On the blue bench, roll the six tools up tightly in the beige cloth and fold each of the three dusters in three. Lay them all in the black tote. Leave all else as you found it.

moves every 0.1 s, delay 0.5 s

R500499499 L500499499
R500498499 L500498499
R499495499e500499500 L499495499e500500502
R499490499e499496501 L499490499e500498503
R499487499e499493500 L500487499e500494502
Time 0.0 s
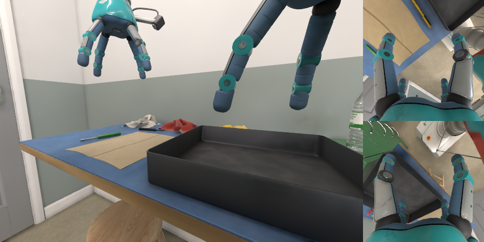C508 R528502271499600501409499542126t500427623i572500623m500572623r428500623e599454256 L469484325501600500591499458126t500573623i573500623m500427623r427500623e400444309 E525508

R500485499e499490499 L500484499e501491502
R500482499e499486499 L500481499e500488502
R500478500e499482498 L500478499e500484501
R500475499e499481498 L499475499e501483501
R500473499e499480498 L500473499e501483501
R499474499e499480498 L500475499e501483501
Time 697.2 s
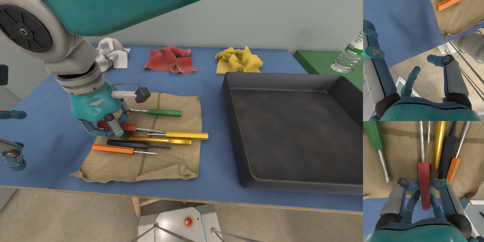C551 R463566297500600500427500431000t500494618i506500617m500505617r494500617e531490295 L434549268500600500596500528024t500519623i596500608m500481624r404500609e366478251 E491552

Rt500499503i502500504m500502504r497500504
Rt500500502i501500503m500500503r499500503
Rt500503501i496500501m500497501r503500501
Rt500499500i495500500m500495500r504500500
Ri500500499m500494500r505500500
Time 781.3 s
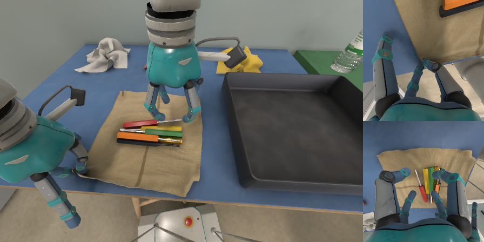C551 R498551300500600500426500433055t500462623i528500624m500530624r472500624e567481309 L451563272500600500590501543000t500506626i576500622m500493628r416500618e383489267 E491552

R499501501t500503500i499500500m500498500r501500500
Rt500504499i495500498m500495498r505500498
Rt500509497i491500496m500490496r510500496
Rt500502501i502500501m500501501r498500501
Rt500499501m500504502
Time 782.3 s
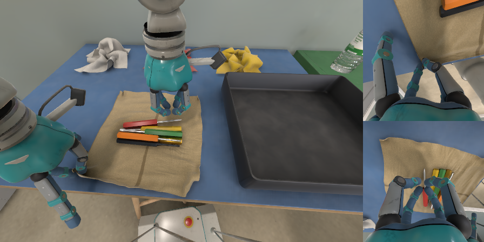C551 R496557305500600500437500422015t500484622i513500621m500513621r487500621e564483308 L451563272500600500590500543000t500506626i576500622m500493628r416500618e383489267 E491552

R499507499500499500500
R499509499
R499510499500499501500
R499510500
R500509500
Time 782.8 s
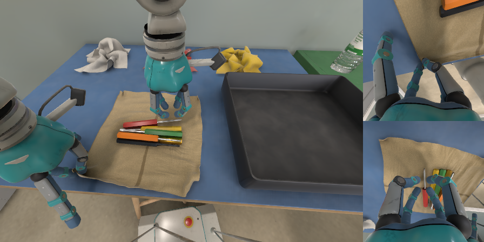C551 R496558305501600500437500422022t500482623i517500623m500517623r482500623e564484308 L451563272500600500590501543000t500506626i576500622m500493628r416500618e383489267 E491552

R500508499
R500506499
R500504499
hold
hold
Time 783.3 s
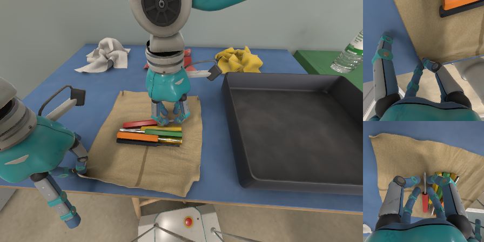C551 R495564305500600500439500421022t500482623i517500623m500517623r482500623e563487307 L451563272500600500590501543000t500506626i576500622m500493628r416500618e383489267 E491552

hold
Rt500504500i495500500m500496500r505500500
hold
Rt500505500i495500500m500496500r506500500
Rt500505500i494500500m500495500r506500500
Ri494500500m500495500r506500500
Rt500505500i494500500m500499500r506500500
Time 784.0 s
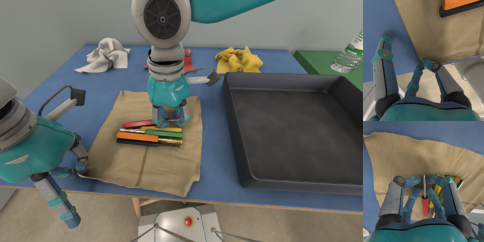C551 R495566305500600500438500421021t500482623i517500623m500517623r482500623e563489306 L451563272500600500590501543000t500506626i576500622m500493628r416500618e383489267 E491552

Rt500504498i493500497m500494497r507500497
Rt500513493i480500488m500481489r520500488
Rt500521486i470500477m500471479r530500477
Rt500522485i468500474m500469476r532500474
Ri471500477m500473479r528500477
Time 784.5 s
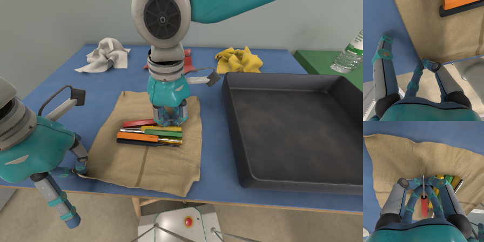C551 R495566305500600500439500421010t500488624i511500624m500512624r489500624e563488306 L451563272500600500590500543000t500506626i576500622m500493628r416500618e383489267 E491552

Ri471500476m500472478
hold
hold
hold
hold
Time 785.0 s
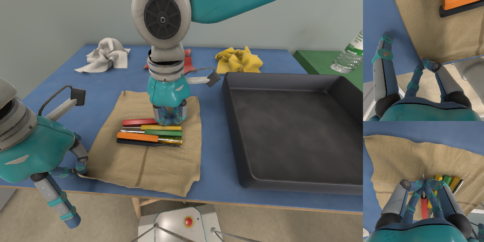C551 R495566305500600500438500421000t500493621i507500623m500507622r494500622e563489306 L451563272500600500590501543000t500506626i576500622m500493628r416500618e383489267 E491552

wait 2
R500497500
R500495500
R500493500
R500491500
R500489500
R500489500
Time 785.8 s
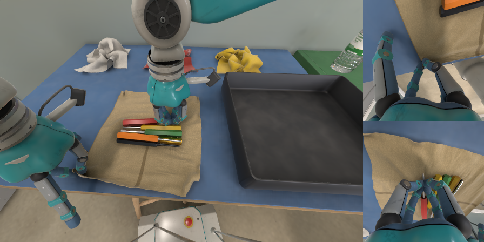C551 R495566305500600500438500421000t500493621i507500623m500507622r494500622e563488306 L451563272500600500590501543000t500506626i576500622m500493628r416500618e383489267 E491552

R500490500
R500491500
R501493499
R501495499
hold
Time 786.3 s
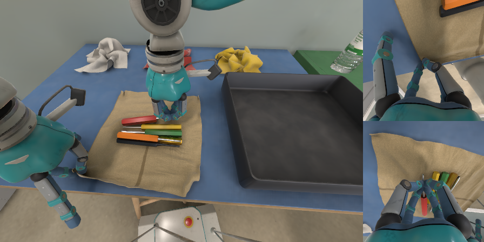C551 R495562305500600500438500421000t500494621i506500622m500507622r494500622e564486307 L451563272500600500590500543000t500506626i576500622m500493628r416500618e383489267 E491552

hold
hold
R500497497500501500500
R500494493500502500500
R500492490500504500500
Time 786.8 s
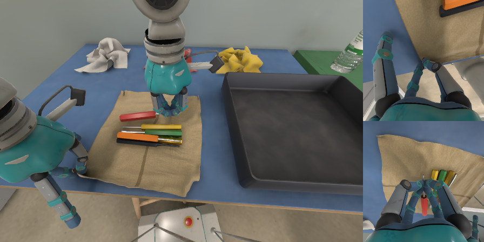C551 R495559305500600500438500421000t500494621i506500622m500507622r494500622e564485308 L451563272500600500590500543000t500506626i576500622m500493628r416500618e383489267 E491552

R500492487500505500500
R500494485500506500500
R500496484500506500500e497498500
R500498484500506500500
R500499484500506500500
R500502486500505500500
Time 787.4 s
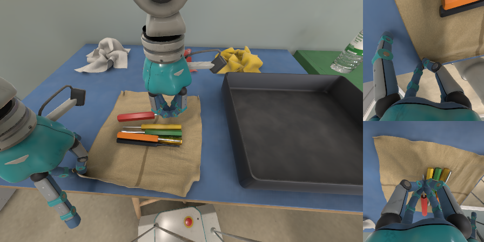C551 R495556301500600500433500425000t500494621i506500622m500507622r494500622e564484308 L451563272500600500590501543000t500506626i576500622m500493628r416500618e383489267 E491552

R500504489500504500500
R501504493
R501504497
R500502499
hold
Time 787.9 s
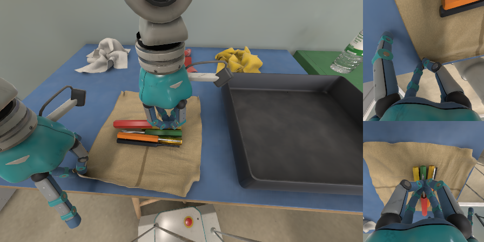C551 R495557293500600500426500433000t500494621i506500622m500507622r494500622e563485307 L451563272500600500590501543000t500506626i576500622m500493628r416500618e383489267 E491552

R500499499
hold
hold
R500497503500501500500
R500496508
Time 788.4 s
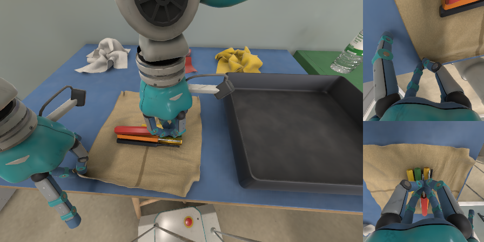C551 R495559292500600500425500434000t500494621i506500622m500507622r494500622e563487307 L451563272500600500590500543000t500506626i576500622m500493628r416500618e383489267 E491552

R500495514501502500500
R500495517501502500500
R500498519500502500500
R500502518500502500500
R500506516
R500508514500501500500
R500511508
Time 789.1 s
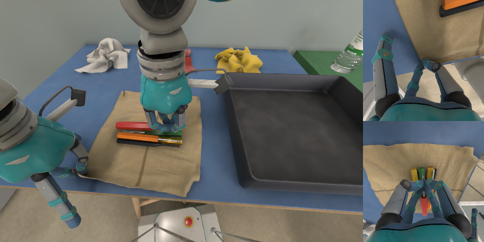C551 R495557297500600500423500436000t500494621i506500622m500507622r494500622e564485307 L451563272500600500590500543000t500506626i576500622m500493628r416500618e383489267 E491552

R500513502
R500511499
R500507499
R500503499
hold
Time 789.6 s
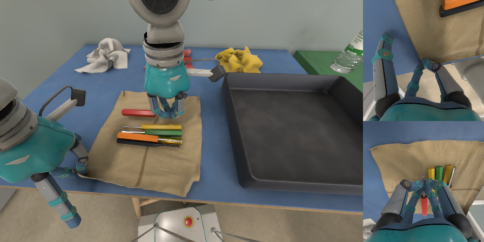C551 R495561306500600500422500438000t500494621i506500622m500507622r494500622e564487307 L451563272500600500590500543000t500506626i576500622m500493628r416500618e383489267 E491552

hold
hold
hold
R500500498
R500500496
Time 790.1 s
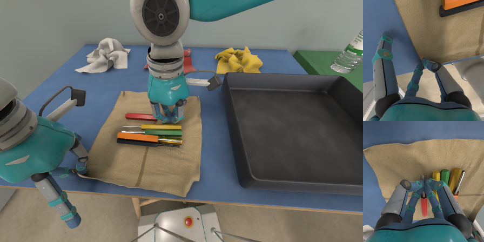C551 R495566306500600500422500438000t500494621i506500622m500507622r494500622e563489306 L451563272500600500590500543000t500506626i576500622m500493628r416500618e383489267 E491552

R500499495t500517488i473500478m500473479
R500499495t500514491i478500483m500478484r523500484
R500499495t500509494i483500489m500484489r517500489
R500499495t500505497i489500494m500490494r511500494
R501499496t500502498i493500496m500494496r507500496
R501499497
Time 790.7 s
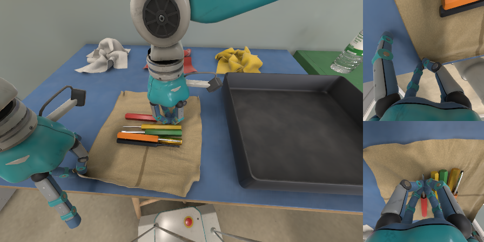C551 R495566305500600500422500438000t500494621i506500622m500507622r494500622e563489306 L451563272500600500590500543000t500506626i576500622m500493628r416500618e383489267 E491552

R500499498
Rt500504498m500492496r508500496
Rt500505498i491500495m500491496r510500495
Rt500506498i489500494m500490495r511500495
Rt500507497i488500493m500489494r512500493
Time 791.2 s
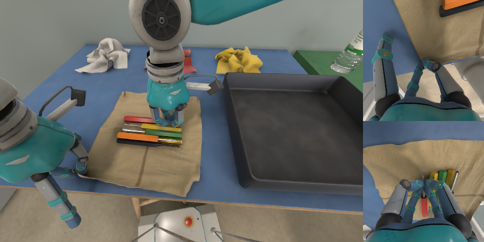C551 R495566303500600500422500438002t500493622i507500623m500508622r493500622e563490306 L451563272500600500590500543000t500506626i576500622m500493628r416500618e383489267 E491552

Rt500508496i487500492m500487493r514500492
R500497501t500509495i485500491m500486492r515500491
R501494502t500510494i484500489m500485490r516500490
R501488502i483500489m500483489r518500489
R500484500t500507496i487500493m500488493r513500493
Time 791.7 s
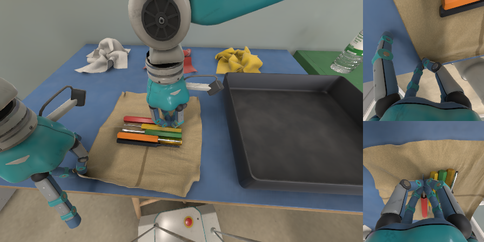C551 R495566302500600500422500438001t500493622i507500623m500507622r493500623e563490306 L451563272500600500590501543000t500506626i576500622m500493628r416500618e383489267 E491552

R499484496t500508496i486500492m500487492r514500492
R500487493500501500500t500509495i485500491m500485491r516500491
R501492489t500510494i484500489m500484490r517500489
R501495485500501500500t500509495i485500491m500485491r515500491
R500497483500501500500t500509494i484500490m500484490r517500490
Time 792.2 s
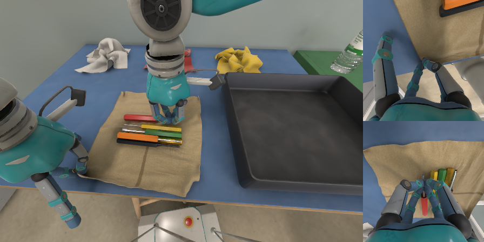C551 R495561303500600500422500438001t500493622i506500623m500507623r493500623e564487307 L451563272500600500590501543000t500506626i576500622m500493628r416500618e383489267 E491552

R500498484500501500500t500510494i483500489m500483489r518500489
R500501486500501500500t500511493i482500488m500482488r519500488
R500504489500501500500t500512493i480500487m500481487r520500487
R500505493500501500500t500513492i479500486m500480486r521500486
R500505497t500514491i478500484m500478485r522500484
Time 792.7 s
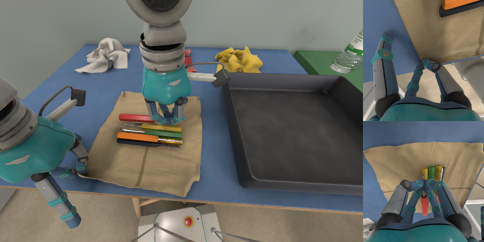C551 R495558297500600500421500439000t500493622i506500623m500507623r493500623e564486307 L451563272500600500590501543000t500506626i576500622m500493628r416500618e383489267 E491552

Ri477500483m500477484r524500483
Rt500515490i476500482m500476483r525500482
Rt500516489i475500481m500475481r526500481
Ri474500480m500474480r527500479
R500499499t500517488i473500479m500473479r528500478
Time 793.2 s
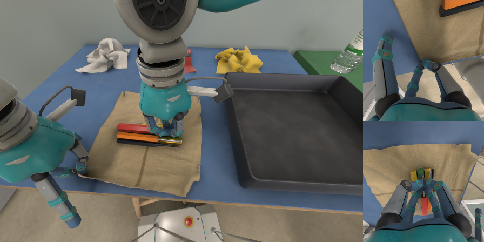C551 R495560292500600500420500440000t500494622i506500623m500507623r493500623e563489306 L451563272500600500590500543000t500506626i576500622m500493628r416500618e383489267 E491552

R500500499t500518487i473500478m500472478r528500477
R500500499i472500477m500472477r529500476
R500500499t500519486i471500476m500471476r530500475
R500500499
hold
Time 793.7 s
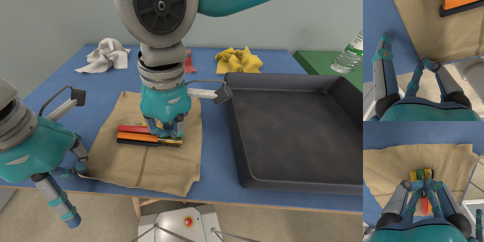C551 R495561292500600500420500440000t500494622i506500623m500507623r494500623e563489306 L451563272500600500590501543000t500506626i576500622m500493628r416500618e383489267 E491552

hold
hold
hold
hold
Rt500518487i472500477m500472477r529500476
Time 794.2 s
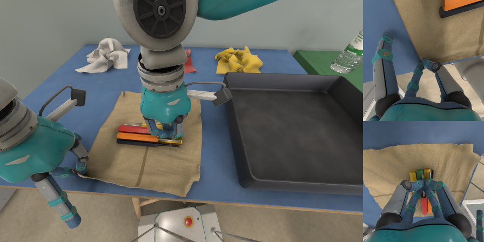C551 R495561292500600500420500440000t500494622i506500623m500507623r494500623e563489306 L451563272500600500590500543000t500506626i576500622m500493628r416500618e383489267 E491552

R500499500t500509495i485500491m500485491r515500491
Rt500499500i500500501m500501500r500500501
Rt500498500i502500500m500502500r498500500
Rt500497500i503500500m500503500r497500500
Rt500496499i506500499m500504499r495500499
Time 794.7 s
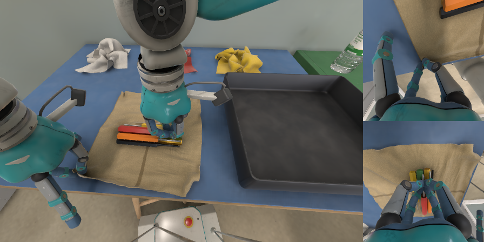C551 R495561292500600500420500440000t500494622i506500623m500507623r494500623e563489306 L451563272500600500590501543000t500506626i576500622m500493628r416500618e383489267 E491552

Rt500494500i507500500m500506500r493500500
hold
Rt500496501i504500500
Rm500502500
hold
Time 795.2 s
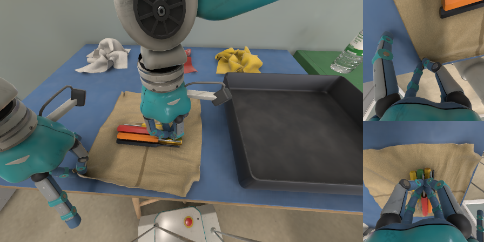C551 R495561292500600500420500440008t500490622i510500623m500511623r490500623e563489306 L451563272500600500590500543000t500506626i576500622m500493628r416500618e383489267 E491552

Ri501500500
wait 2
R501493499
R502487498500501500500
R504485497500505500500
R507486494500509500500
R509487491500513500500
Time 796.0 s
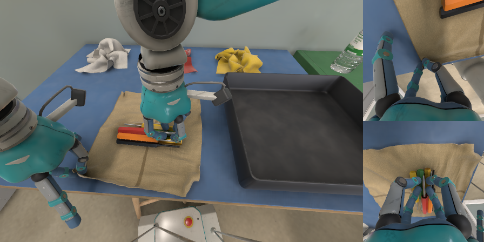C551 R495561292500600500420500440018t500485623i515500623m500515623r485500623e563489306 L451563272500600500590501543000t500506626i576500622m500493628r416500618e383489267 E491552

R510488489501516500500
R511490488501517500500e508498501
R511490488500517500500
R511489488500517500500
R511490488500517500500
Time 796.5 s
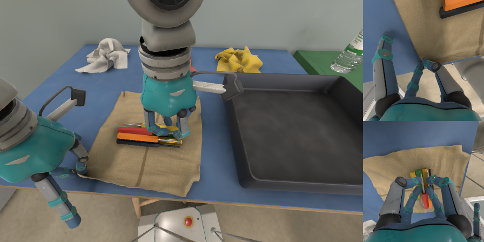C551 R498554289500600500411500454018t500485623i515500623m500515623r485500623e566487307 L451563272500600500590500543000t500506626i576500622m500493628r416500618e383489267 E491552

R510490489500516500500
R508491490500514499500
R507493492500511499500
R505495494500508500500
hold
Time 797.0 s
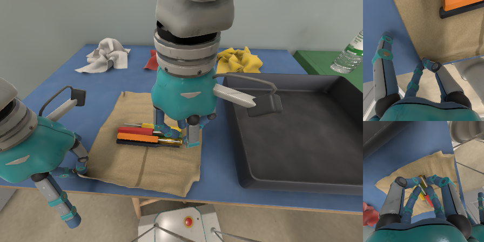C551 R504549283500600500401500485018t500485623i515500623m500515623r485500623e571487307 L451563272500600500590500543000t500506626i576500622m500493628r416500618e383489267 E491552

R501498498500501500500
hold
R500499499
Rt500499500i501500500m500501500r499500500
Rt500492503i512500504m500509503r489500503
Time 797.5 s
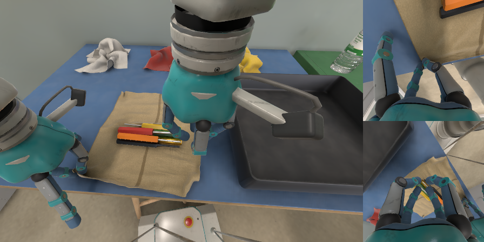C551 R507547280500600500400500500018t500485623i515500623m500515623r485500623e573488307 L451563272500600500590501543000t500506626i576500622m500493628r416500618e383489267 E491552

Rt500473506i540500505m500527506r462500505
Rt500459503i558500498m500545503r435500494
Rt500454497i566500483m500548497r435500485
Rt500467494m500535494r456500484
Rr480500489
Rt500493498i512500491r489500492
Ri505500496r493500494
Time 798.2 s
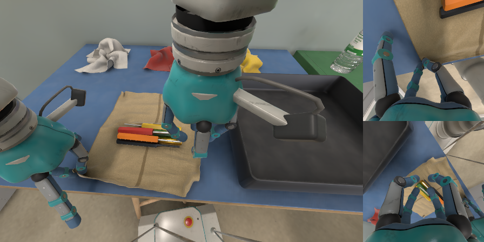C551 R507547280500600500400500501064t500460629i548500629m500538629r453500629e573488307 L451563272500600500590501543000t500506626i576500622m500493628r416500618e383489267 E491552

Ri503500497m500501500
R500499499500501500500t500505500m500496500
R500500498500503500500t500513500i501500499m500488500
R499501496500504500500t500512500m500488500
R499502493500507500500t500510500m500489500
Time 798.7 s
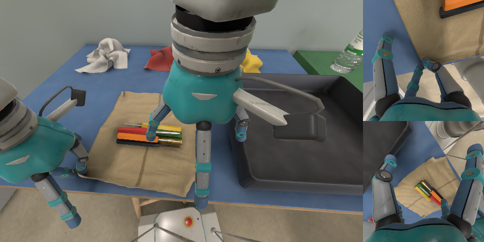C551 R507547280500600500400500501126t500427623i594500610m500572623r408500612e573488307 L451563272500600500590500543000t500506626i576500622m500493628r416500618e383489267 E491552

R499503491500509500500t500507500m500489500
R499504491500510500500t500505500m500489500
R499504491500510500500t500505500m500489500
R498504491500510500500t500505500m500489500
R498505491500510500500t500507500m500489500
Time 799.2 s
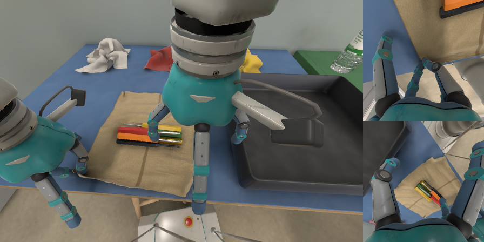C551 R507547279500600500400500506109t500439623i596500608m500561623r404500609e572489306 L451563272500600500590501543000t500506626i576500622m500493628r416500618e383489267 E491552

R499505491500510500500t500508500m500488500
R499505491500510500500t500508500m500488500
R499505492501510500500t500508500m500488500
R499506492501510500500t500508500m500487500
R499506492500510500500t500512500m500487500
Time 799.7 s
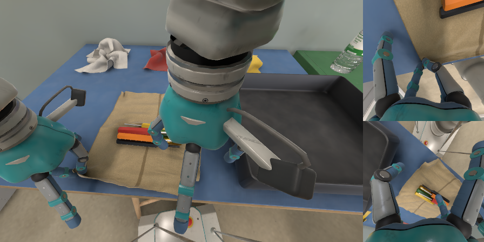C551 R506550274500600500403500525085t500448623i596500608m500546623r404500609e570494304 L451563272500600500590501543000t500506626i576500622m500493628r416500618e383489267 E491552

R500506493500510500500t500512500m500494500
R500505494500509500500t500513500m500494500
R499504494500508500500t500513500
R499503495500507500500t500505498i500500501m500489496r501500501
R500502496500505500500t500503499m500498499r499500500
